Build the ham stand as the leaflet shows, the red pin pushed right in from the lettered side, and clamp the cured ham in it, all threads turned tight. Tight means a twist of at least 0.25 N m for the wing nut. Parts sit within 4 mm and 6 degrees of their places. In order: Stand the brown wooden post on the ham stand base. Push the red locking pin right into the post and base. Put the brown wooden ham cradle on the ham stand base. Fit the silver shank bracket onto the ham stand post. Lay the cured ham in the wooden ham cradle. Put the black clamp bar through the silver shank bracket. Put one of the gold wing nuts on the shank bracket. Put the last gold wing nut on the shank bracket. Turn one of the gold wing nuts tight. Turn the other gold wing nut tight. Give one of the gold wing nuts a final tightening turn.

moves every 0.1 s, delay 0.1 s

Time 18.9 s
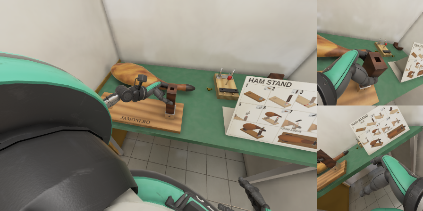C551 R556623256446545571579499561096t515488623i521606624m504606625r487607622l472604602e521573142 L511605348581555482478500402054t516488625i524419626m507419625r490457556l478458551e402580277 E537549

L500499500
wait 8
Lt501481497i499509499m500509498
Lt500497500i500502500m500502500
Lt500501500i500499500m500499500
Lt500501500i500498500m500499500
Lt500501500i500498500m500498500
Lt500502500i500498500m500498500
Lt500507500i500493500m500493500r500501502l500501501
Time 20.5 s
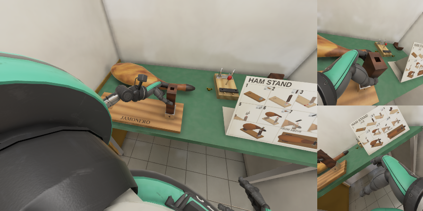C551 R556623256446545571579499561096t515488623i521606624m504606625r487607622l472604602e521573142 L511605348581555482478500402060t515491625i524416626m507416625r490457556l478458551e402580277 E537549

L500500500t500510500i500490500m500490500r500501504l500501503
Lt500508500i500492500r500503505l501503504
Lt500504500r500501506l501501505
hold
Lt500499500r500500504l500500503
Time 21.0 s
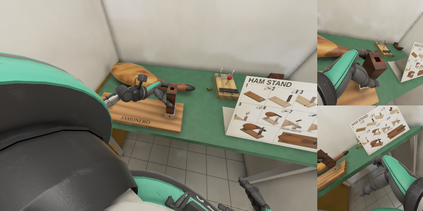C551 R556623256446545571579499561096t515488623i521606624m504606625r487607622l472604602e521573142 L511605348581555482478500402079t515501625i524407626m507406625r490460563l479461556e402580277 E537549

hold
Lr500500502l500500502
Ll500500502
L497498500
L491495501
L483491503
L476485506
